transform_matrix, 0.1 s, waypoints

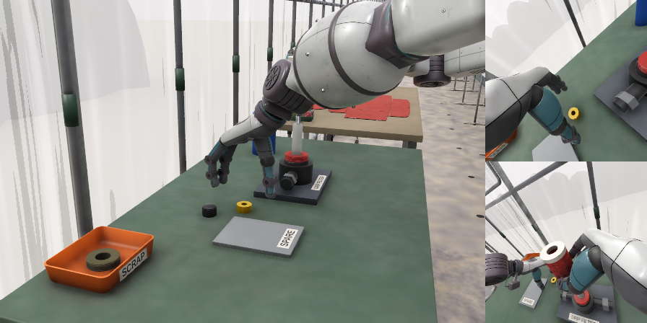R 761 49 1010, 0 79 -62, 100 0 0, 30, tips 23 24 153, 22 92 155, 8 56 79. L 836 245 823, 0 0 -100, -96 27 0, 111, tips 21 7 153, 34 -122 154, 9 -126 154. Base. Camera 556 1124 1171, 29 -91 -31, -95 -31 1
right matrix: 0.001 1.000 0.003 0.761 0.617 -0.003 0.787 0.049 0.787 0.001 -0.617 1.010; gripper: 0.030; thumb: 0.023 0.024 0.153; index: 0.022 0.092 0.155; middle: 0.008 0.056 0.079
left matrix: -0.266 -0.964 0.003 0.836 -0.964 0.266 0.001 0.245 -0.002 -0.002 -1.000 0.823; gripper: 0.111; thumb: 0.021 0.007 0.153; index: 0.034 -0.122 0.154; middle: 0.009 -0.126 0.154
base: 0.000 0.000 0.000

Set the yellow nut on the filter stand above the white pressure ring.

right matrix: 0.003 1.000 0.002 0.761 0.615 -0.003 0.788 0.049 0.788 -0.001 -0.615 0.949; gripper: 0.014; thumb: 0.026 0.067 0.139; index: 0.029 0.048 0.140; middle: 0.008 0.055 0.079
left matrix: -0.266 -0.964 0.003 0.836 -0.964 0.266 0.001 0.245 -0.002 -0.002 -1.000 0.813; gripper: 0.071; thumb: 0.021 -0.014 0.153; index: 0.034 -0.101 0.154; middle: 0.009 -0.105 0.154
